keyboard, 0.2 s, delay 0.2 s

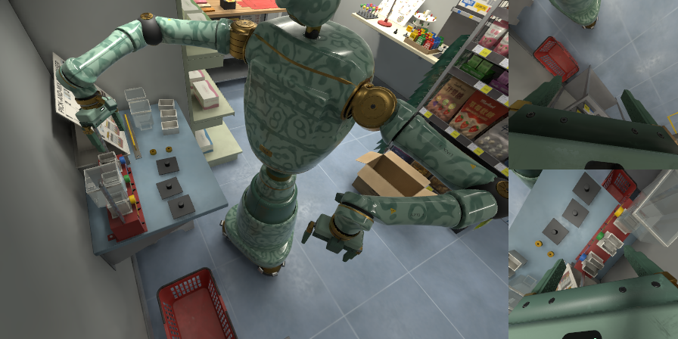R -414 621 610, 18 97 -13, -19 -10 -98, 108. L 270 655 273, -1 100 1, 92 1 -39, 110. Base. Camera 1680, 8 77 63, 99 -10 0

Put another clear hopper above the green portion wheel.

R> a4 f8 w26 q8 j1
